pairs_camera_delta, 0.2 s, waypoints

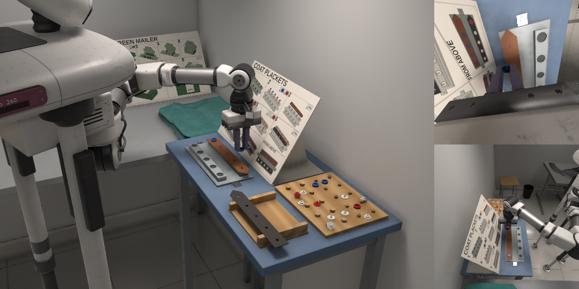R 74 5 1425, 1 89 45, -91 20 -37, 16. Camera 741, -1 -89 -46

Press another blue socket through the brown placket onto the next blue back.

position x=-30 y=-21 z=+43 rotation rx=+0.1 ry=-0.3 rz=+0.1 grip=-16
